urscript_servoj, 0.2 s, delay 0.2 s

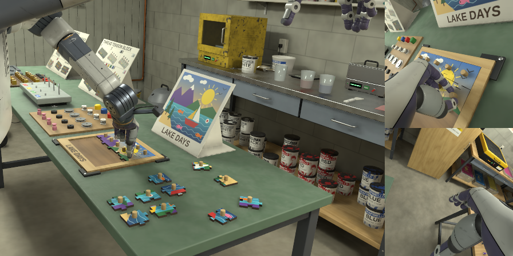R joints 110 17 -81 83 -106 91 -116, 607 -13 469, 0 0 -100, 100 0 0, 96, tips 15 -12 123, 21 106 124, 4 106 125, -13 107 122, -28 104 102. L joints 78 83 -122 110 -148 70 -51, 376 542 26, 0 3 -100, -26 -96 -3, 2, tips 15 -34 124, 16 -58 126, 7 -44 66, -10 -42 59, -21 -41 53. Torso joints 790. Camera 247 -568 478, 27 91 -31, 96 -26 7
servoj([1.9262, 0.3043, -1.4224, 1.4476, -1.8517, 1.5936, -2.0222]) # right
rq_move(0) # right
set_thumb([0.015, -0.012, 0.123]) # right
set_index([0.021, 0.106, 0.124]) # right
set_middle([0.004, 0.106, 0.125]) # right
set_ring([-0.013, 0.107, 0.122]) # right
set_little([-0.028, 0.104, 0.102]) # right
servoj([1.3644, 1.4511, -2.1247, 1.9173, -2.5826, 1.2257, -0.8949]) # left
rq_move(249) # left
set_thumb([0.015, -0.034, 0.124]) # left
set_index([0.016, -0.058, 0.126]) # left
set_middle([0.007, -0.044, 0.066]) # left
set_ring([-0.010, -0.042, 0.059]) # left
set_little([-0.021, -0.041, 0.053]) # left
set_torso([0.790])

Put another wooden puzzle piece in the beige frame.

servoj([1.9266, 0.3061, -1.4219, 1.4503, -1.8514, 1.5942, -2.0211]) # right
servoj([1.3837, 1.4833, -2.1036, 1.9643, -2.5745, 1.2585, -0.9237]) # left
rq_move(200) # left
set_thumb([0.015, -0.022, 0.124]) # left
set_index([0.015, -0.071, 0.126]) # left
set_middle([0.006, -0.045, 0.070]) # left
set_ring([-0.010, -0.042, 0.061]) # left
set_little([-0.021, -0.041, 0.056]) # left
